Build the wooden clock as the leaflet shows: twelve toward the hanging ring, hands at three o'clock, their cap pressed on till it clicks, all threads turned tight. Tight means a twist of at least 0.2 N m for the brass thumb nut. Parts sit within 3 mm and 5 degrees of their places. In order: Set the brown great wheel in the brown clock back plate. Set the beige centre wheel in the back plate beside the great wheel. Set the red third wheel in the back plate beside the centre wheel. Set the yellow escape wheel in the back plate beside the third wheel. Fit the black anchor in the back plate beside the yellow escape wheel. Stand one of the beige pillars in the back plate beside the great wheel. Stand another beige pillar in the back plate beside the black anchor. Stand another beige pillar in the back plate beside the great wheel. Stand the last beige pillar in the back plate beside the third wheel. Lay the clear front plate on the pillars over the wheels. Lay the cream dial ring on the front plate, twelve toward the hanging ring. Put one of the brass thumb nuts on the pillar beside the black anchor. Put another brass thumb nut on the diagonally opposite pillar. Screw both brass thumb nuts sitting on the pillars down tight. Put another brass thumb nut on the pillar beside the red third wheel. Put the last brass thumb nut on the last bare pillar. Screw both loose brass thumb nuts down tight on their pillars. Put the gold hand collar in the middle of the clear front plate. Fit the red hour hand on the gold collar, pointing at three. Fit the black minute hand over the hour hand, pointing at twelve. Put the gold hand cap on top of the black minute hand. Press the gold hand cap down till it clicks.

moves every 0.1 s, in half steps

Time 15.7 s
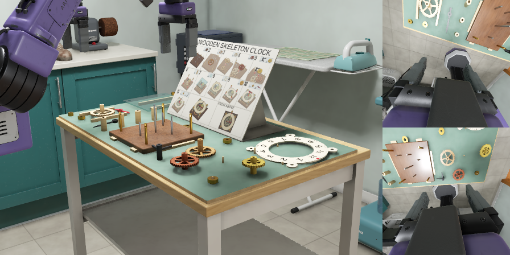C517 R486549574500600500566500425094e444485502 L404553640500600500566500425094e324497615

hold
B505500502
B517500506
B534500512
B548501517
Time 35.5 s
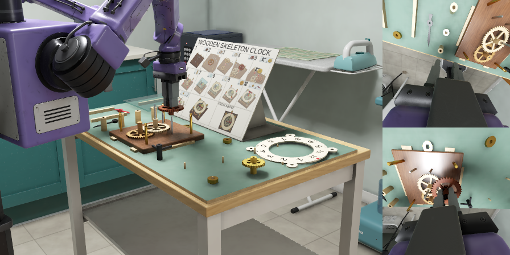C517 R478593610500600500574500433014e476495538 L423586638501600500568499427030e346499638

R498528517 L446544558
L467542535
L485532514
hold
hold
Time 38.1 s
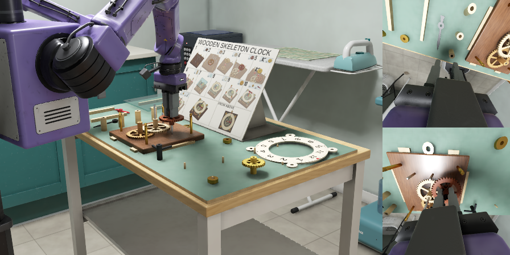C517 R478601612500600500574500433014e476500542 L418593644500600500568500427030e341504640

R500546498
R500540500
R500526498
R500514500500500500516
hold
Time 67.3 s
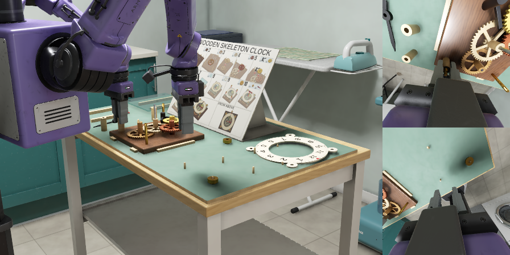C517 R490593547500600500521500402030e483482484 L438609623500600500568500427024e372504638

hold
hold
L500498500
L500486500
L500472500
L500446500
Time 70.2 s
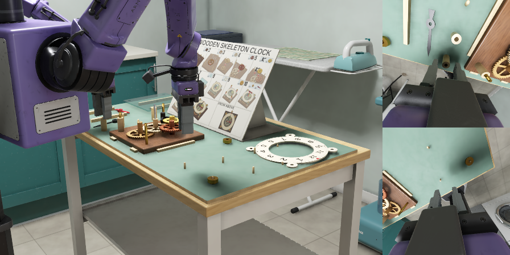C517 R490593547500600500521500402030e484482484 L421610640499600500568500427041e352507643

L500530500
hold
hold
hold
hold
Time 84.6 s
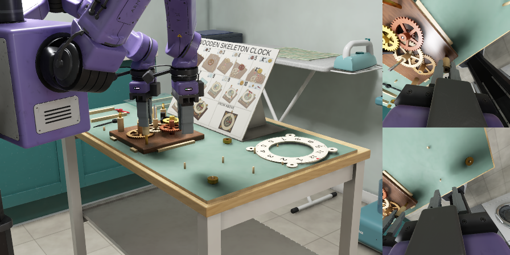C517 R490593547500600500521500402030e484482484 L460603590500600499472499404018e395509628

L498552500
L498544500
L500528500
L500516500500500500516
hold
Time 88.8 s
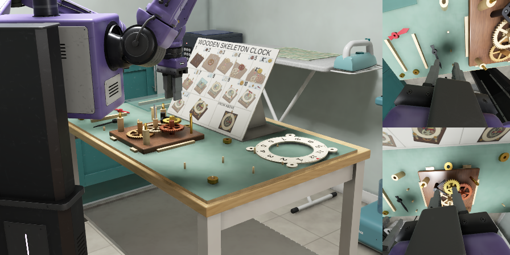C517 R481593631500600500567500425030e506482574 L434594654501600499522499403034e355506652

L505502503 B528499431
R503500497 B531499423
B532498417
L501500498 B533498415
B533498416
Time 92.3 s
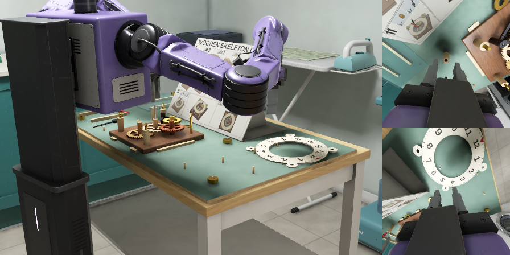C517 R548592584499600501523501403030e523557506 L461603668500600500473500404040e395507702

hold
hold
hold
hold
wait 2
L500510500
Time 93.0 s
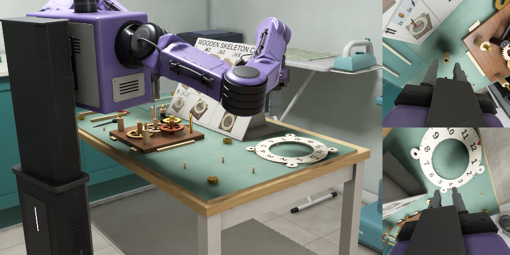C517 R550593582500600500523500403030e522558505 L461603668500600500472500404040e396507702

L500522500498500500500
L500540500
L500554500
L500554500
L500546498
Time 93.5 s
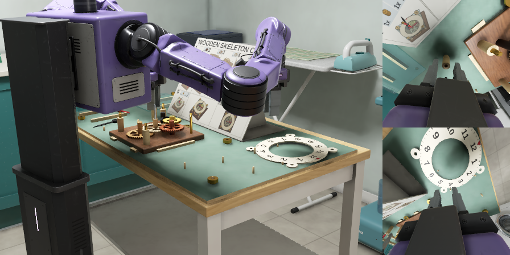C517 R550593582500600500523500403030e522558505 L461610668500600500472499404040e399510703

L500530498
hold
hold
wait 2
L500500500500500500460
hold
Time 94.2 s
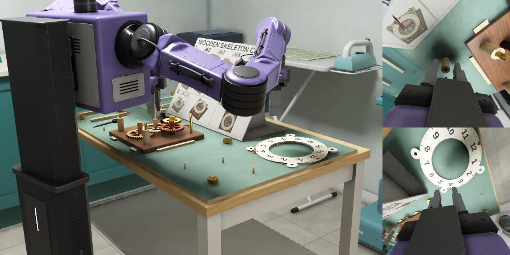C517 R550593582500600500523500403030e522558505 L461614668500600500472500404040e401512703

hold
hold
hold
hold
L500492500
L500478500e488494501
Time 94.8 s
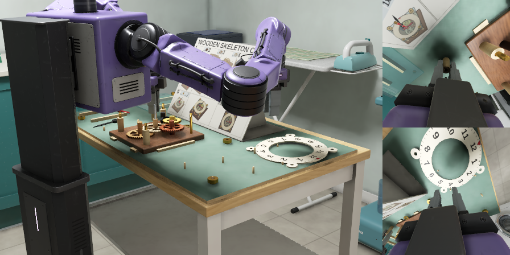C517 R550593582500600500523500403030e522558505 L461613668500600500472500404019e401512703

L500456500e479484497
L500432500e469470493
L508424492e481466488
L525436477e508468482
L542454461e537476476
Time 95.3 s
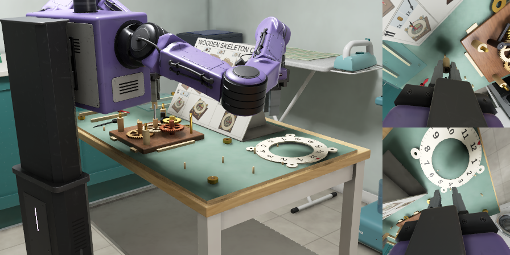C517 R550593582500600500523500403030e523558505 L462602666500600500473500404019e397507701

L554468452e557482472
L566472441e570486466
L579474427e586488456
L587474411e598490445
L590474396e601492434
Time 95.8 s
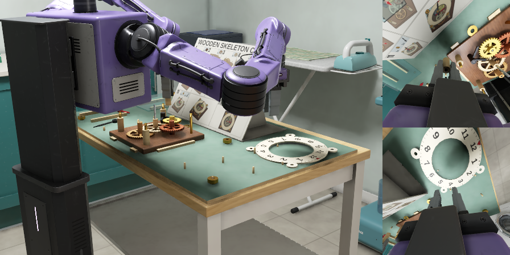C517 R550593582500600500523500403030e523558505 L476597654499600500472500404019e411504694

L585472383e597492427
L574472375e590492420
L563472369e581490417
L549472364e573490412
L540474367e564492415
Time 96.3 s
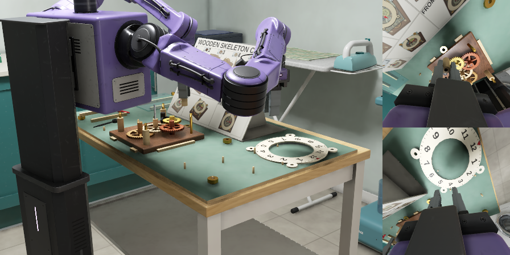C517 R550593582500600500523500403030e523558505 L489591630499600500473500404019e428502679

L533476373e556494416
L524486395e545500429
L517502426e533506451
L508514457
hold
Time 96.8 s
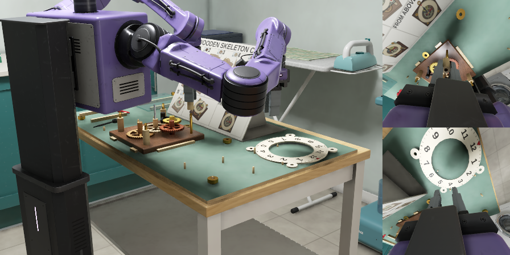C517 R550593582500600500523500403030e522558505 L493590613500600500472500404019e437502667

hold
hold
hold
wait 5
L500504500
L498508500
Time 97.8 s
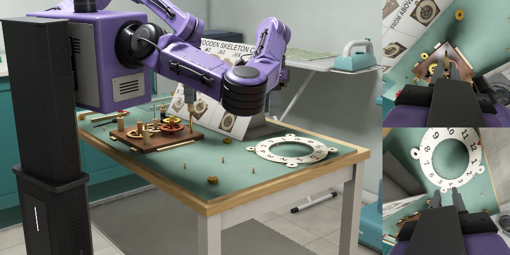C517 R550593582500600500523500403030e522558505 L493591613500600500472500404019e438502666

L498512500
L498514500
L500516500
L500516500
L500512500
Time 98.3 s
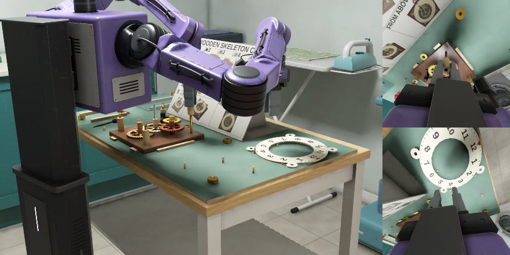C517 R550593582500600500523500403030e522558505 L493594613500600500472500404019e438503666

hold
hold
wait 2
L500510500
L500522500
L500538500
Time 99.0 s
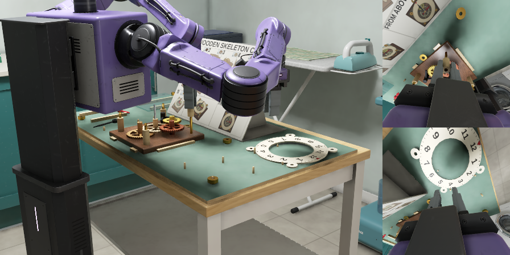C517 R550593582500600500523500403030e522558505 L493596613500600500472500404019e439504666

L500548500e516524496
L500556500e517528496
L500558500e517530496
L500552502e516526496
L500544500e512520497
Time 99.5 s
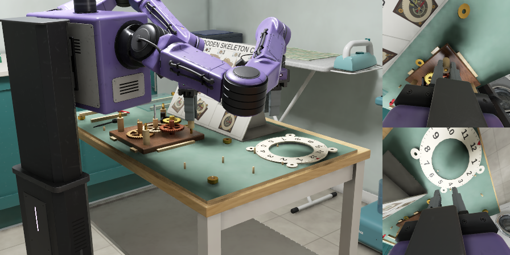C517 R550593582500600500523500403030e523558505 L493606613500600500473499404019e442509665

L498530500e508514498
hold
hold
hold
L500500500502500500515
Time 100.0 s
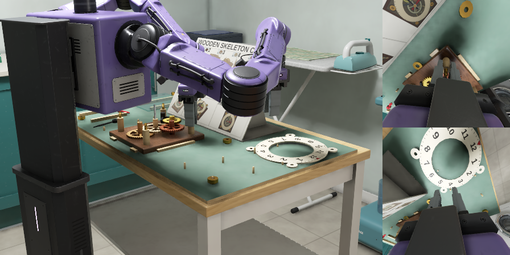C517 R550593582500600500523500403030e523558505 L493609613500600500472500404019e443511664

Re502488500 L500498500
L500486500
L500466500
L500440500
L499422504500498500500e474464512
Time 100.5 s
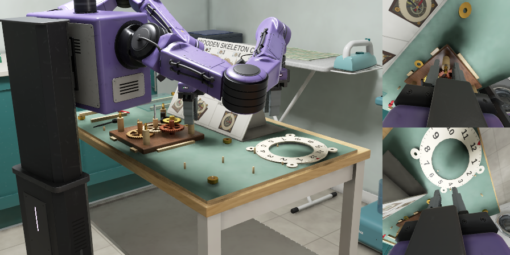C517 R550593582500600500523500403030e523557505 L493606613500600501472501404034e442508664

L492430516500488500500
R498498500 L485450532500476500500
R495488505500496500500 L478470546500466500500
R487478515500490500504 L477480557498460500500
R466480537500484500500 L466490580500456500500e453470542
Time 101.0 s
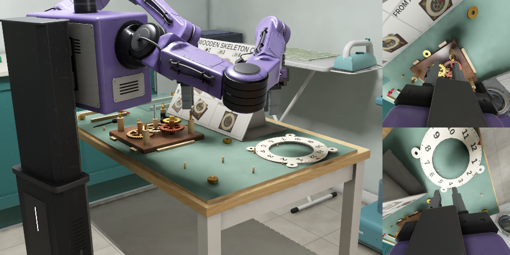C517 R549592583500600500525500403030e523556505 L491596619500600500487500401034e436501668

R441490564500478500507 L457498601500452500500
R419504590500472500500 L449504621500448500500
R406514605500468500509e559350572 L445508631500446500500
R399518611500466500500e558336601 L444508635500446500500
R396522614500464500503e552342627 L442508635500446500500
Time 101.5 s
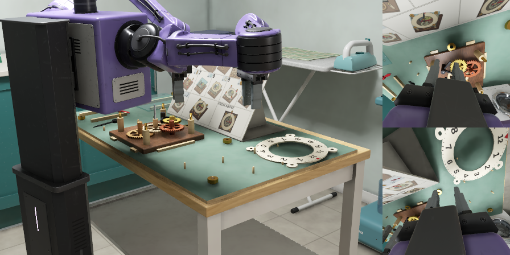C517 R536592598500600499541499409039e532534515 L482596640501600500520500402034e423496679

R395522616500464500500e544366648 L442508634500446500500
R391522619502464501503e534392663 L442508634500446500500
R389522620502464501500e521418670 L444508633500446500500e419496547
R389522620503464503503e509440673 L444508633500446502500e420500544
R389522620503464503500e499458673 L444508633500446502500
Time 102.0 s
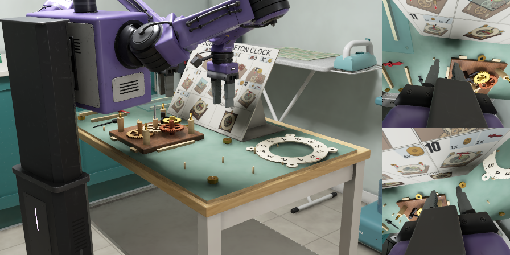C517 R519595618501600499559498419048e539512545 L473598663501600500550500413034e407494688

R389522618503464503503e486474672 L444508633500446502500
R389522618502464501500e477488668 L448510634500446500500
R389520618502464501500e466500663 L453510635500446500497
R389520618502464501500e458512656 L459510636500446500500
R391520619502464501505e450520648 L465510636500446500500
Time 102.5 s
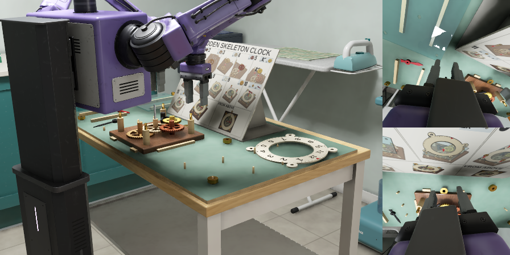C517 R496600642501600499577499437051e534509577 L462600691501600500579499439031e394496695

R391520619502464501500e441528640 L474510638502446500500
R393520619502464501503e434538634 L480512639502446501500
R391520617500464502500 L489514639502446501500
R391520617500464502503 L497514641500446502500
R393520617500464502500e410552611 L507514640500446500500
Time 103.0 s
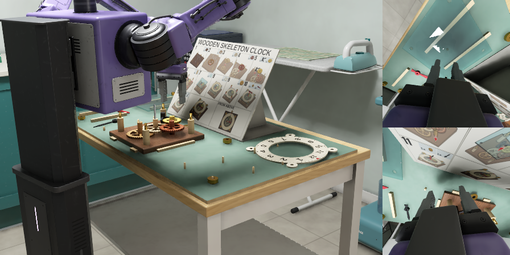C517 R476604664501600499590499456062e521515603 L459602717500600500596500471031e391500699

R393520617502464501500e407560599 L514514641500446500500
R397520611502466501500e404562587 L518516642502446500500
R405520601502470501503e403560575 L520516641502448500500
R428522577502476501500e419550557 L521516635502450500500
R453526553502482501500e445542536 L521514620502454500500
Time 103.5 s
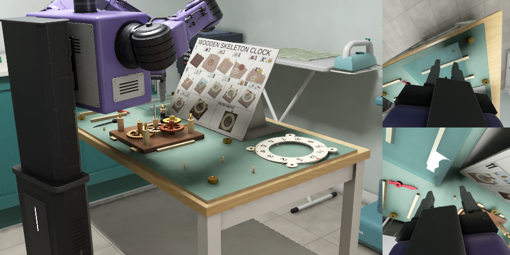C517 R458608684500600499597499476065e503526619 L461605744500600500600500505031e400511703

R476522528502488501500e470528520 L517520588502462500500
Re488518509 L513522554502474500500
L509520527502484500500
hold
hold
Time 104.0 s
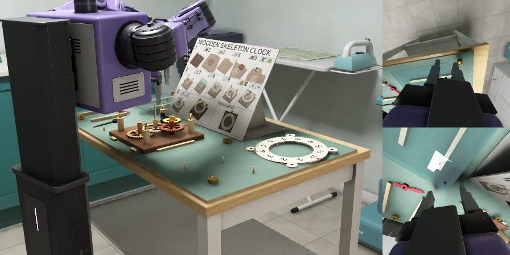C517 R455611688500600500598500482065e500530622 L464608756500600500597500523031e406521704

hold
hold
hold
hold
R500508500 L501510498
R501518498500498498500 L501522498
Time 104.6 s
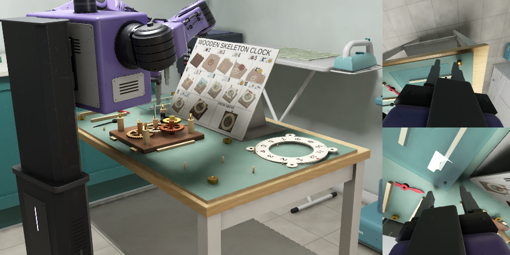C517 R455611688500600500598500482065e500530622 L464609756500600500597500524031e406521704

R501534498 L502540500
R501544498 L502550500
R502544500 L502552500
R502538501 L502544500
R501524506 L501528494
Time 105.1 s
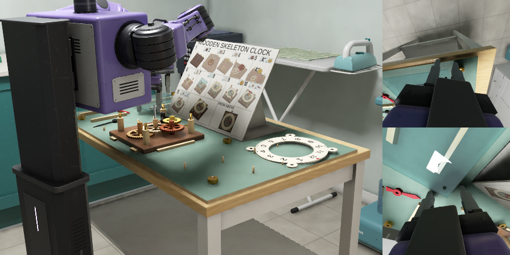C517 R455618687501600499598499482065e499533623 L464618756500600500597500524031e409525705

R503512514 L499514488
R502504518 L498506482
R502500518 L496500483
R504500516 L496500484
R504500516 L498500484
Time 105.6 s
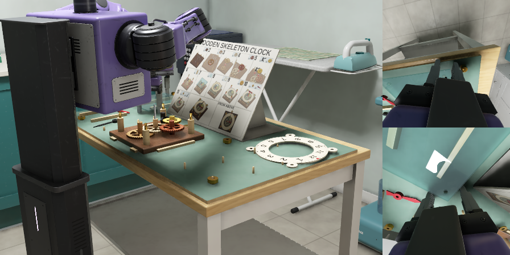C517 R455619689501600499598499483065e497535623 L464619754500600502597499524031e408524705

Re498512500 L500502482
L500504482496500499500
hold
hold
hold
R506488515506500501500 L502494481
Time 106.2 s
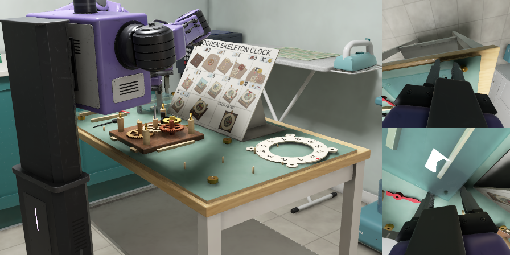C517 R455619689501600497598499483066e497536624 L463618754501600503597499525031e407523705

R506476515 L502480481
R506452515 L502458481
R503430514 L502438481e483466496
R503410514 L501420479e478458495
R503398514 L499406480e478452493
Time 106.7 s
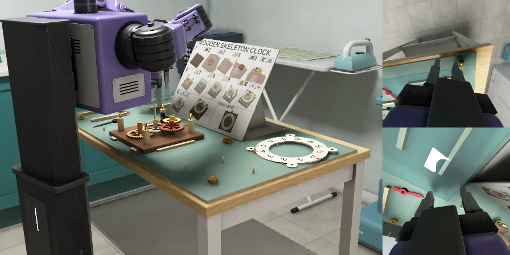C517 R455612690500600498598499482066e497532623 L463610755501600503597499524031e405519704

R498392509 L494400477e470444489
R490392502 L486402468e464440486
R472406488 L468416454e447436486
R454424472 L452434438e432432482
R440450457e497458488 L436458423e419434481
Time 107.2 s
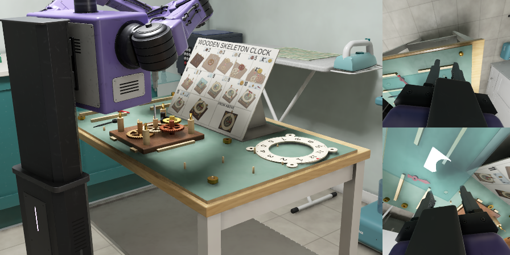C517 R451595687500600498598499482066e498521620 L460593752501600503597499524032e398507701

R433470446e497464488 L429478412e415440480
R435484438e499468488 L431492404e416448477
R442492430e503466487 L438500396e424454475
R454494421e510466481 L450502387e436458472
R465494416e515464478 L461502382
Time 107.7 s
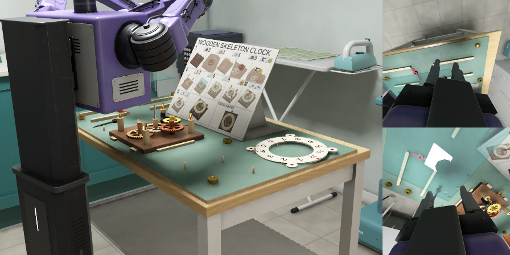C517 R439592673500600498598500482066e498514618 L448590738501600503597498524032e383497697

R475494415e519468477 L470502384
R483494424 L477502390
R490494441 L484502407
R494496458 L488504427
R499496480 L492504449
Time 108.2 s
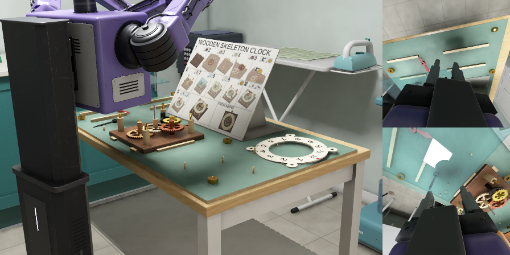C517 R435591656500600498598500482066e501509614 L443590721501600503597498524032e377490691

hold
hold
hold
hold
B500500499
B497500491
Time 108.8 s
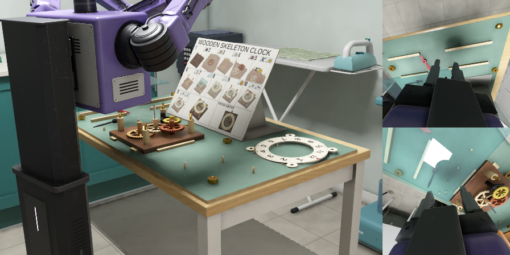C517 R434591654500600498598500482066e501508613 L443590719501600503597498524032e377490691

B491500477
L500500482 B483501459
L501498477 B477501443
R506494509 B473502432
B471502426
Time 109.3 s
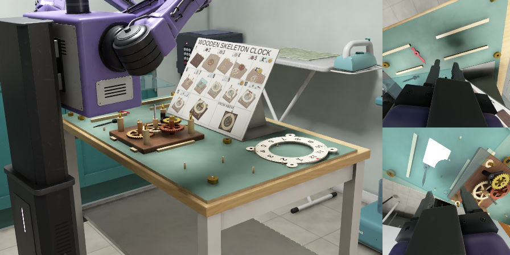C517 R438591645499600498595500468066e499508595 L456590708502600502600498510032e387490689

L500502482 B470502424
B471502429
L496502484 B474502435
B479501447
L492502485 B485501462
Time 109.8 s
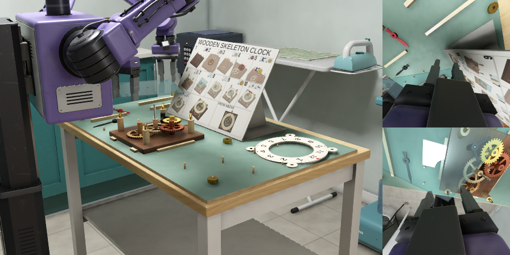C517 R442591628499600498584500446066e489508565 L474590685502600502599498485032e403490684

B491500480
L491504490
R510496516
R510496516 L491502490
hold
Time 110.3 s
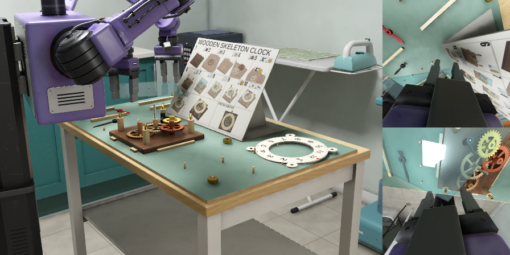C517 R442591626499600498582500443066e486508562 L476590682502600502598498482032e404490683

hold
hold
hold
R511496510 L492502483
R516496498503494495500 L490502476495496503500
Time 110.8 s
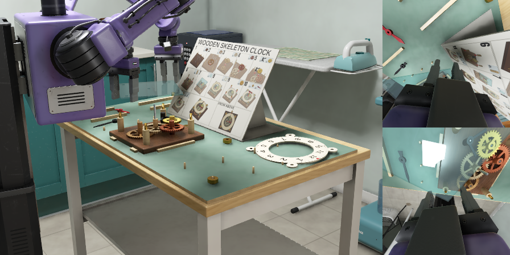C517 R442591626499600498582500443066e486508562 L476590682502600502598498482032e404490683

R522496482503490495500 L487502464495492503500
R533494459505482497500 L483500448495484503500
R542494436505476497500e543496432 L481500431495476503500
R553494415505468497500e554500409 L477500413495470503500
R560494399505464497500e558506393 L475500399495466503500
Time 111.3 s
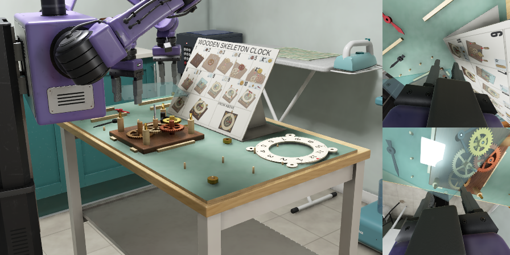C517 R445591619499600498587500450066e491507553 L475590677502600502600498491032e405486679

R562494392505462497500e557508379 L473500391495462503500
R562494392505460497500e551514372 L471500388495462503500
R560496399504462499500e541518373 L471502390494462501500
R555496413503466497500e531520383 L473504397494466501500
R543504438504474499500e521520410 L480510418494474501500
